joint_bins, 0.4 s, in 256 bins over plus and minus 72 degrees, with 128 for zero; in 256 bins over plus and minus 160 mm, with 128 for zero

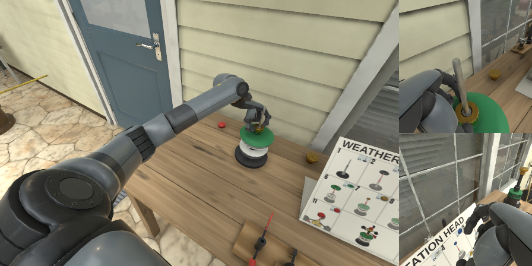R joints 23 68 -13 126 38 -89 115, 595 -324 1082, 46 33 -82, 48 -87 -9, 25, tips 17 18 108, 26 74 109, 6 44 75, -13 40 67. L joints 41 41 -25 81 73 -67 14, 674 171 916, -21 -42 -88, -94 35 6, 16, tips 16 -23 108, 26 -68 109, 6 -44 64, -13 -42 57. Torso joints 644. Base. Head 36 44. Camera 116 48 1403, 58 42 -69, 58 -81 0

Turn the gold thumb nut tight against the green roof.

128 128 128 128 128 128 128 66 128 128 128 128 128 128 128 128 128 128 128 128 156 115 125 76 151 101 66 4 128 128 128 128 128 128 128 128 128 128 128 128 128 128 128 128 128 128
